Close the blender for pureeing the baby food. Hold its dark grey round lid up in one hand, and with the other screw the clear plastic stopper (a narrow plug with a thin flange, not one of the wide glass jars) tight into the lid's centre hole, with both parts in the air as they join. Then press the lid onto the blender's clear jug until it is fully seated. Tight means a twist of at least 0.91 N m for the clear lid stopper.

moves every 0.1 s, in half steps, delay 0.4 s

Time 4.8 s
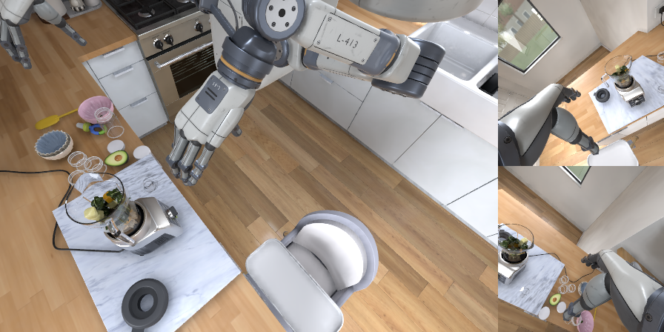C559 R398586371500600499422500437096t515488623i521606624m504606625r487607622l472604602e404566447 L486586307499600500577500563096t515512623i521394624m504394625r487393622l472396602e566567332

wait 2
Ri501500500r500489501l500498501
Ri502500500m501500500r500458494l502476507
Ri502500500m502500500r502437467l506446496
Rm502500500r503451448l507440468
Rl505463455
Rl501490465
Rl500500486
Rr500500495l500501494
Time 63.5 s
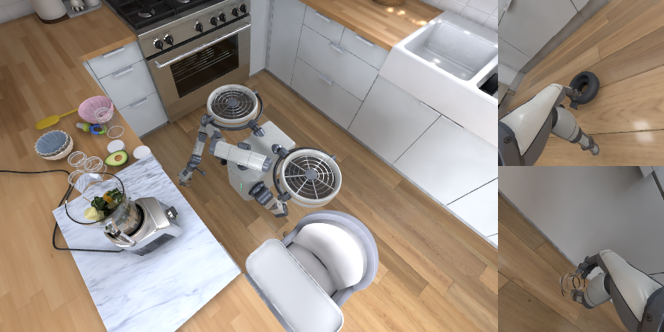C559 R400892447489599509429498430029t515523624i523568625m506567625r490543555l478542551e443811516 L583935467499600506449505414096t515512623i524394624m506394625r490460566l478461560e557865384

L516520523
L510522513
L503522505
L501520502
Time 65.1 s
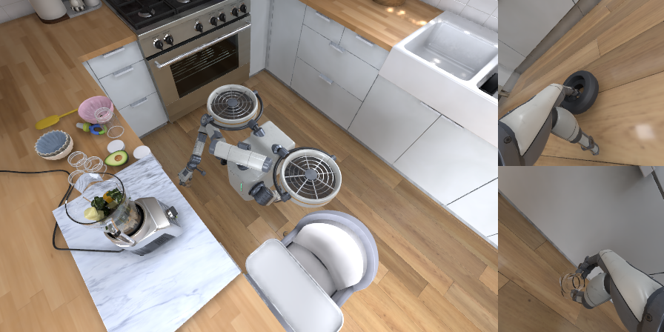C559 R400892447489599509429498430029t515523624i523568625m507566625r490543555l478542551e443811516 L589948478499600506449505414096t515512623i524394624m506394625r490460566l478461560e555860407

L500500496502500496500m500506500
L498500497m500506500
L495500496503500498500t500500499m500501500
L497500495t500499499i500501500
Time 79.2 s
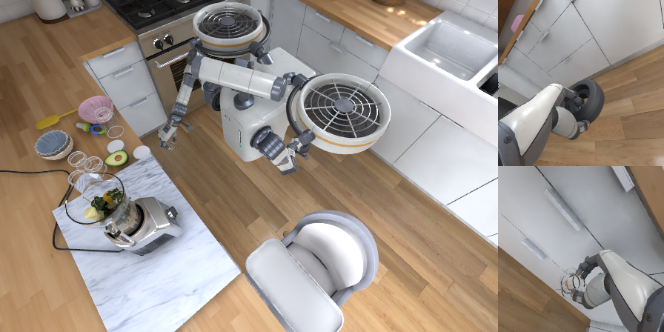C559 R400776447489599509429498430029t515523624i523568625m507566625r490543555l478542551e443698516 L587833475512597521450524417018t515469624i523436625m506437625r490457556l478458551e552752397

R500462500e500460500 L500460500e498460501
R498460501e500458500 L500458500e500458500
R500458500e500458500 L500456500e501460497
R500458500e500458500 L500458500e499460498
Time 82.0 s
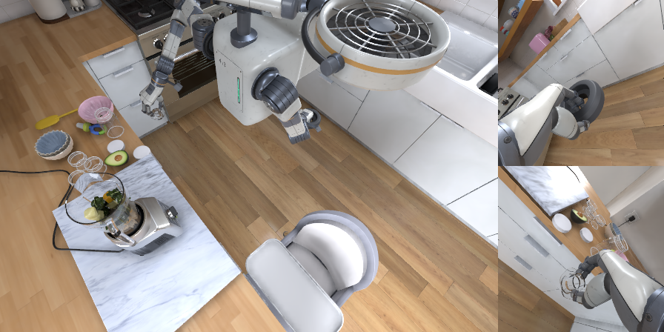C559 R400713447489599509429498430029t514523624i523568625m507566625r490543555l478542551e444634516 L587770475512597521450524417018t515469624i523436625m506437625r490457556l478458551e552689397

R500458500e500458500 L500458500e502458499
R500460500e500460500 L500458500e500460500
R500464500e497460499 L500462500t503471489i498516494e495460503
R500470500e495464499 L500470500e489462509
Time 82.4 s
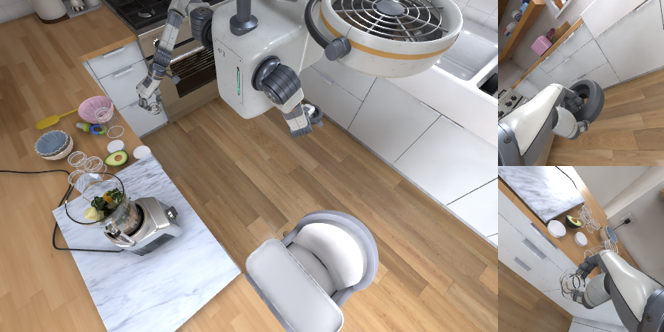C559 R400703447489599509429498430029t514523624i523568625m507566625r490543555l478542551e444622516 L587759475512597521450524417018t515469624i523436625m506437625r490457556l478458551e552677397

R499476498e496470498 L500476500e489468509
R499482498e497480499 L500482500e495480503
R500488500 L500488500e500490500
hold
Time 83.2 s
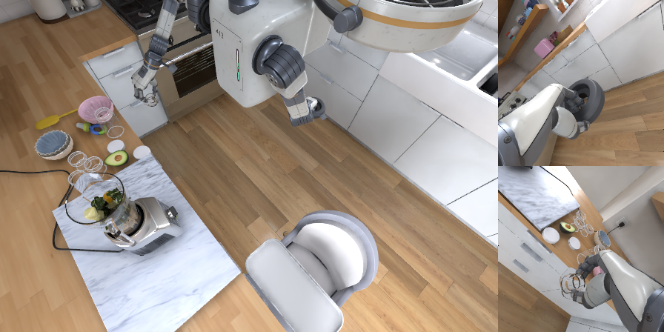C559 R400692447489599509429498430029t514523624i523568625m507566625r490543555l478542551e443611516 L587749475512597521450524417018t514470624i524437624m506437624r490457556l478458551e550665399

L479506496496494498500
L456514491494486497500
L430524482493480495500t505470488i498514495
L410530475490476494500
L404530472490474494500
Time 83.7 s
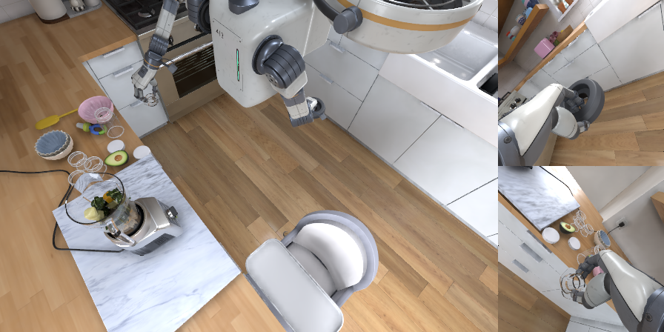C559 R400692447489599509429498430029t514523624i523568625m507566625r490543555l478542551e443611516 L587749475513597520451524416018t514470624i524437624m506437624r490457556l478458551e550666398

L407526470491476496500
L404524465492476498500
L404522460494476497500
L408518460495478499500
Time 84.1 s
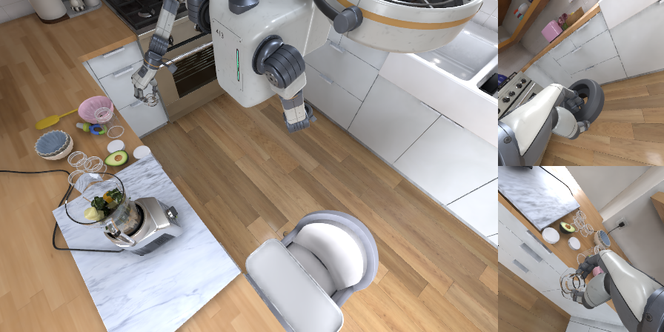C559 R400692447489599509429498430029t514523624i523568625m507566625r490543555l478542551e443611516 L570755470513598516466519408018t515470624i523436624m506437624r490457556l478458551e547668394

L409516457496478500500
L412514455496478500500
L410512450496478500500
L411506449497478502500
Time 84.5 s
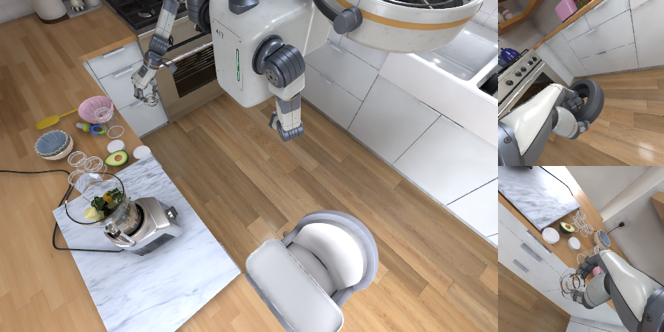C559 R400692447489599509429498430029t514523624i523568625m507566625r490543555l478542551e443611516 L549760462513598512484515402018t515470624i523436624m506437624r490457556l478458551e541671387

L415504447497478502500
L415500443497478502500
L415498440498478504500
L414494438499478503500
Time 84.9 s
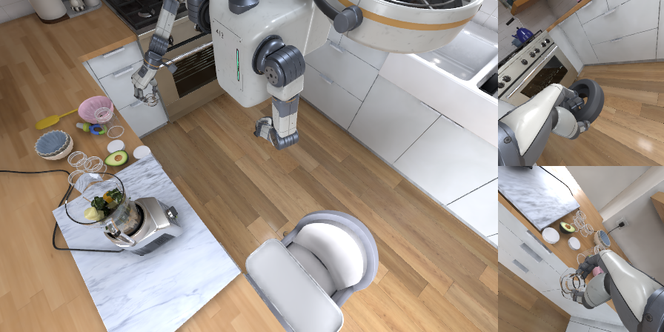C559 R400692447489599509429498430029t514523624i523568625m507566625r490543555l478542551e443611516 L529763452511599511500511401018t515470624i523436624m506438624r490457556l478458551e535672379

L419490435499478503500
L421484430499478503500
L427482429500478504500
L431478427502478503500
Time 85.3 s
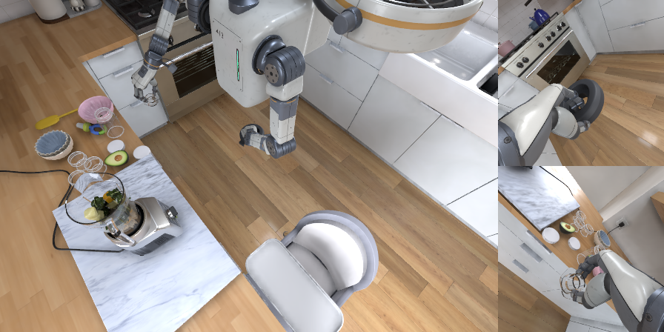C559 R400692447489599509429498430029t514523624i523568625m507566625r490543555l478542551e443611516 L511763439507599511517509402018t515470624i523436624m506438624r490457556l478458551e532671370

L435476426502480503500
L441472425501480502500
L447468422501480502500
L452462415504480502500
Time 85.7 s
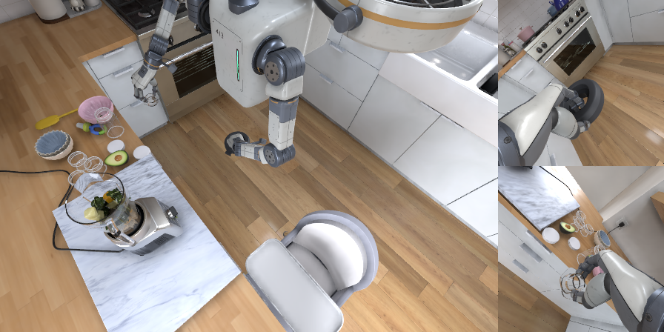C559 R400692447489599509429498430029t514523624i523568625m507566625r490543555l478542551e443611516 L493759423503599511533510406018t515470624i523436624m506438624r490457556l478458551e529669360

L459460415505480501500t503470487m500513494e511470450
L467454413504480500500
L477450412504482500500
L490448414506484499500
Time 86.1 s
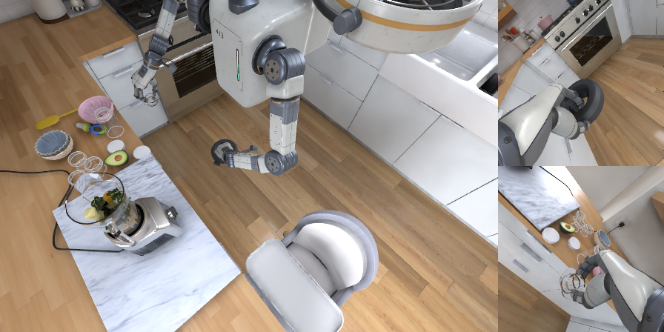C559 R400692447489599509429498430029t514523624i523568625m507566625r490543555l478542551e443611516 L481752406500599513547512412018t515470624i523436624m506438624r490457556l478458551e530664350

L499446413507484496500
L510442416508486493500
L520440417509488492500
L528438420508488491500
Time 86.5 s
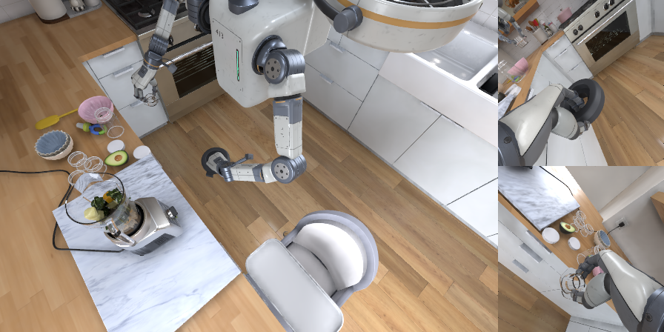C559 R400692447489599509429498430029t514523624i523568625m507566625r490543555l478542551e443611516 L474742387498599516559515421017t515469624i524436624m507437624r490457556l478458551e534657339

L534440423506488490500
L536440426503486489500
L539440427502486487500
L538440425499484487500
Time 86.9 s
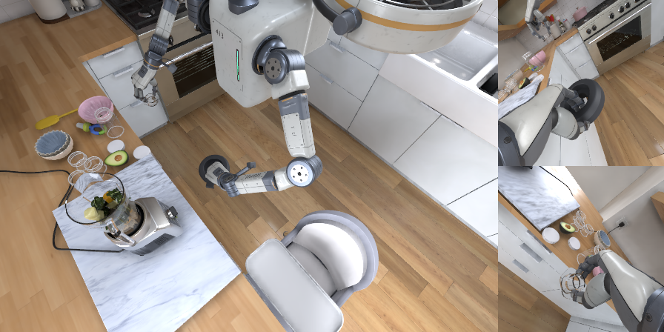C559 R400692447489599509429498430029t514523624i523568625m507566625r490543555l478542551e443611516 L477729369500597522568516428017t515469624i524436624m507437624r490457556l478458551e542647331

L536440422495480487500
L529444421491476489500
L523448423489472488500
Rt503524493 L514454428488470491500
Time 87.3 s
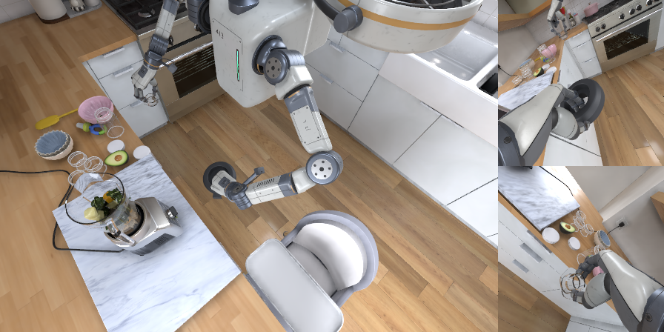C559 R400692447489599509429498430029t514523624i523568625m507566625r490543555l478542551e443611516 L486715352506597524576512436017t515469624i524436624m507437624r490457556l478458551e551635326

L508458429487468494500
L505464433485466495500
L503468436486468496500
L499468441487468498500
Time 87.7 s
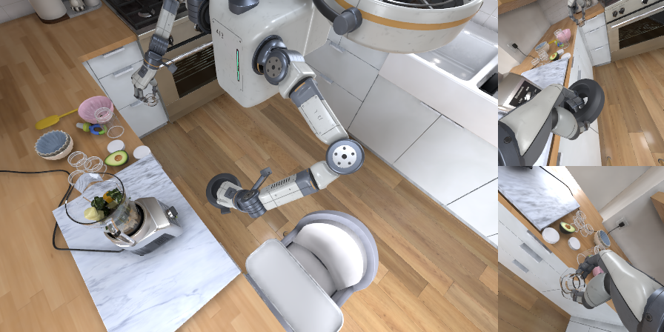C559 R400692447489599509429498430029t514523624i523568625m507566625r490543555l478542551e443611516 L492703335510598519588500452017t515469624i524436624m507437624r490457556l478458551e559621325

L498472444487466498500
L496476449488468500500
L496476449488468502500
L493480451489466504500
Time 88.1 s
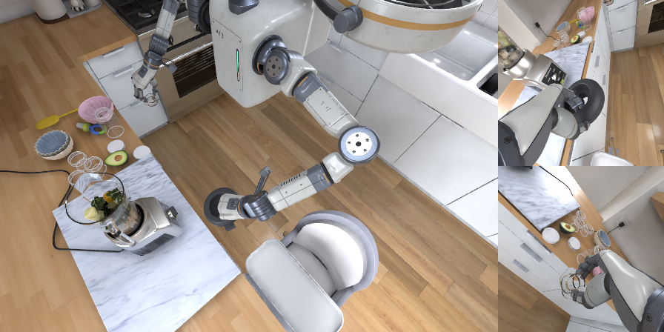C559 R400692447489599509429498430029t514523624i523568625m507566625r490543555l478542551e443611516 L493695320510599512597493475017t515469624i524436624m507437624r490457556l478458551e564612325

L491484452491466505500
L492488454491466505500
L491492457490466503500
L489496460493466504500
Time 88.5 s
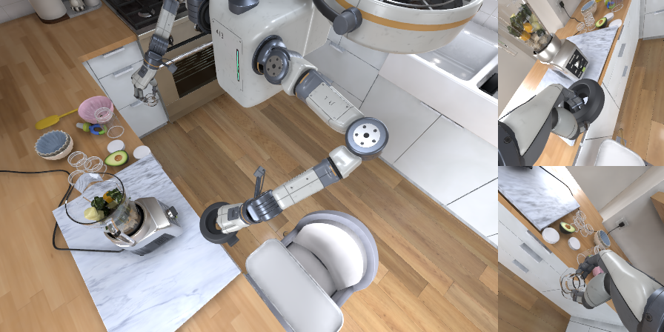C559 R400692447489599509429498430029t514523624i523568625m507566625r490543555l478542551e443611516 L493690309507600505600493501017t515469624i524436624m507437624r490457556l478458551e566607326

L485502462494466506500
L482508464493466508500
L481514467493466508500
L476522470493464508500t505470488m499514494
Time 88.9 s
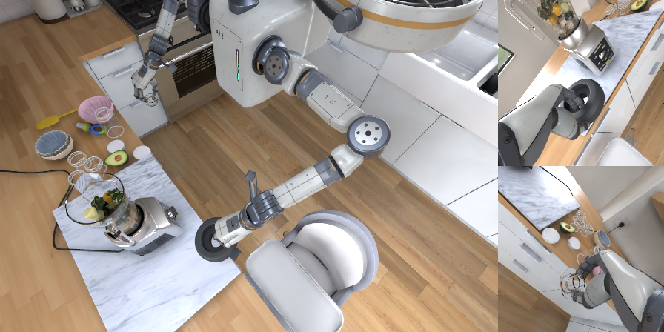C559 R400692447489599509429498430029t514523624i523568625m507566625r490543555l478542551e443611516 L491688299504600500596496527017t515469624i524436624m507437624r490457556l478458551e566606327

L469528474494464510500
L460534482493466511500e469546490
L455538489492470514500
L454532496492476514500
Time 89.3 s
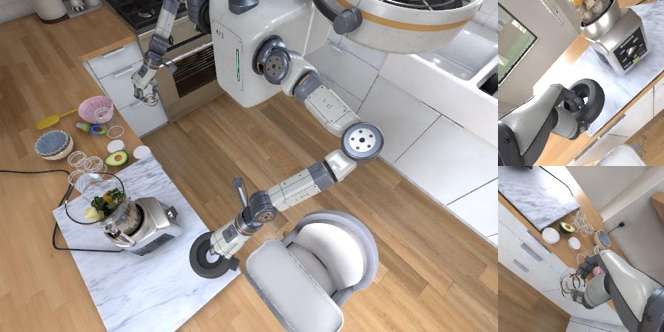C559 R400692447489599509429498430029t514523624i523568625m507566625r490543555l478542551e443611516 L487690291499600496586503551017t515469624i524436624m507437624r490457556l478458551e564610326

L464526502493482511500
R500500500 L479512500
hold
L500500500498500501500
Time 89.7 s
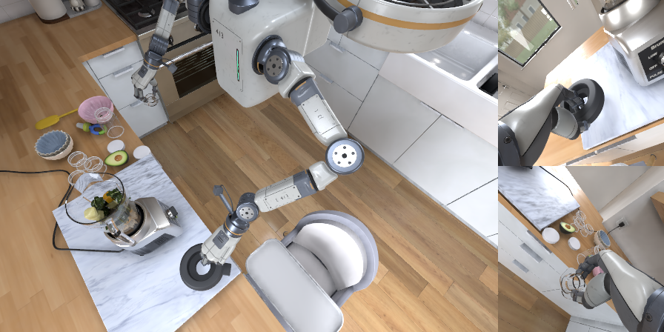C559 R400692447489599509429498430029t514523624i523568625m507566625r490543555l478542551e443611516 L477698287492599491571512569018t515469624i524436624m507437624r490457556l478458551e558620324

hold
hold
hold
L500504500
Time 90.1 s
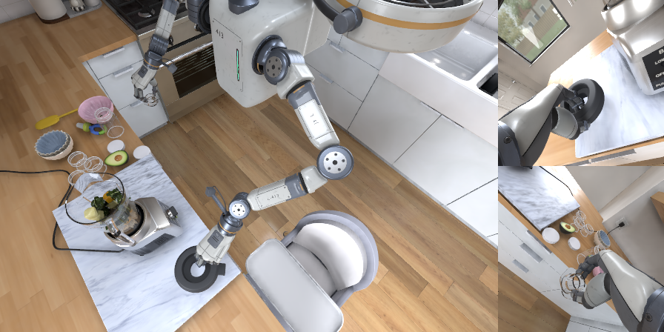C559 R400692447489599509429498430029t514523624i523568625m507566625r490543555l478542551e443611516 L473701287489599488567517573018t515470624i524436624m507437624r490457556l478458551e555627324

L500508500
L498510501
L498510501501500497500
L498510501
L500510500
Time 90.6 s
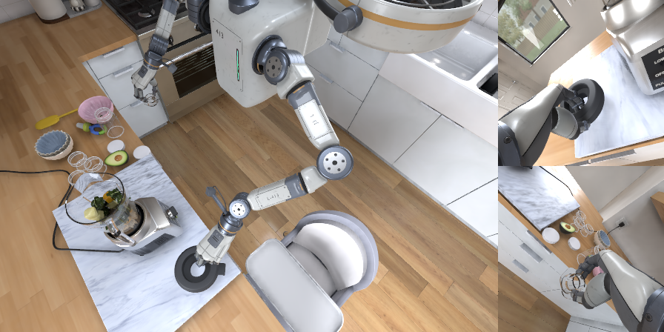C559 R400692447489599509429498430029t514523624i523568625m507566625r490543555l478542551e443611516 L473701287488599487567517573018t515470624i524436624m507437624r490457556l478458551e555627324

L500510500
L498510501
L498510501
L500510500
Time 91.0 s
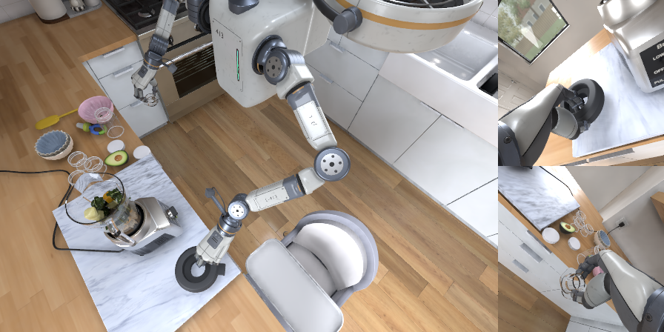C559 R400692447489599509429498430029t514523624i523568625m507566625r490543555l478542551e443611516 L473704287490599488567516573018t515469624i524436624m507437624r490457556l478458551e554629324

L500510500
L501510502
L500510500
L500510500
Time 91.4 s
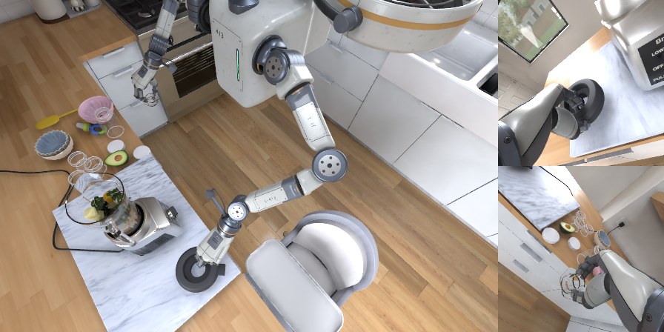C559 R400692447489599509429498430029t514523624i523568625m507566625r490543555l478542551e443611516 L473706287490599488567516573018t515470624i524436624m507437624r490457556l478458551e553631325

L500510500
L500510500
L500510500
L500510500
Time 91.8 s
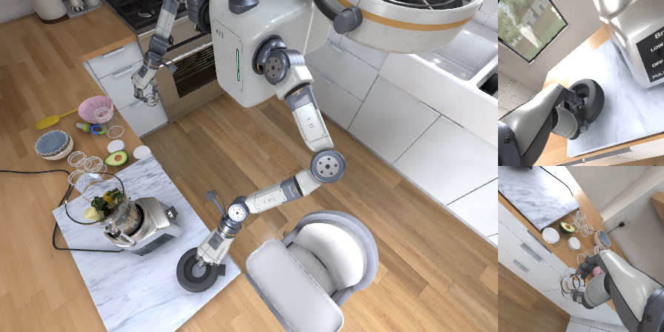C559 R400692447489599509429498430029t514523624i523568625m507566625r490543555l478542551e443611516 L473709288490599488567516573018t515469624i524436624m507437624r490457556l478458551e552632325

L500510500
L500510500
hold
hold
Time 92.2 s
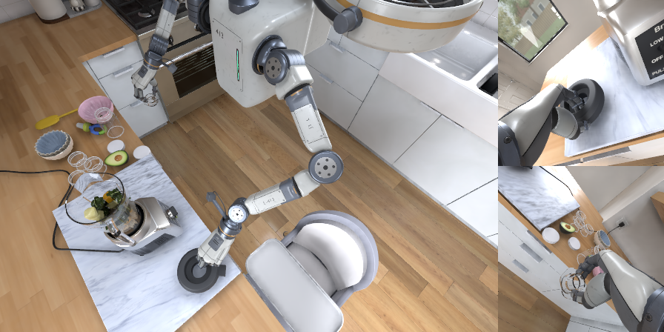C559 R400692447489599509429498430029t514523624i523568625m507566625r490543555l478542551e443611516 L473711288490599488567516573018t515470624i524436624m507437624r490457556l478458551e552634326

Lt503470488
hold
L501500502t502477492i499510497m499510496
Lt501492498i500503499m500504499
L500500500t500501500i500499500m500499500
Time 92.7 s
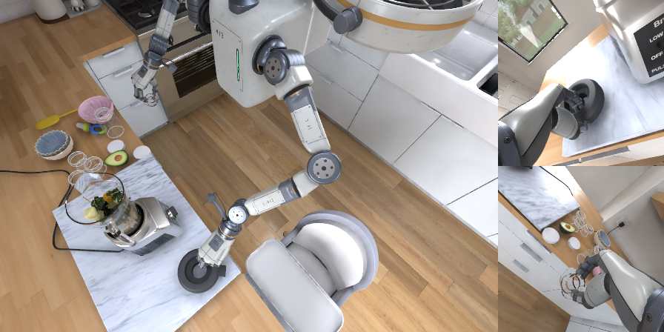C559 R400692447489599509429498430029t514523624i523568625m507566625r490543555l478542551e443611516 L473713287490599488567516573018t515469624i524436624m507437624r490457556l478458551e551635326

Lt500503500i500497500m500497500
Lt500504500i500495500m500495500
Lt500515499i500485500m500485500r500500503l500502504
Lt500513500i500489501m500488501r500501504l500501503
